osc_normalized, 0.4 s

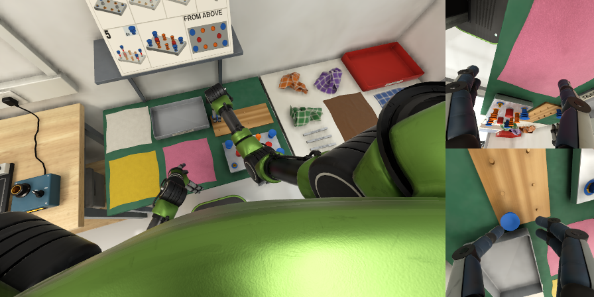R 599 -116 892, -10 1 -100, -98 15 10, 52, tips 0 -35 146, 12 34 147, -12 34 147. L 301 83 882, 12 -32 -94, 94 35 0, 126, tips 0 75 145, 12 -74 147, -12 -74 147. Base. Head -15 69. Camera 87 -14 1730, 35 -9 -93, -26 -97 0

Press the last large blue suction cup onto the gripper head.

[0.052, 0.006, -0.054, -0.010, -0.007, 0.009, 0.17, 0.000, 0.000, 0.000, 0.000, 0.000, 0.000, 0.000, 0.000, 0.000, 0.000, 0.000, 0.000, 0.000, 0.000, 0.000, -1.00, 0.000, 0.000, 0.000, 0.000, 0.000, 0.000, 0.000, 0.000, 0.000, 0.000, 0.000, 0.000, 0.000, 0.000]
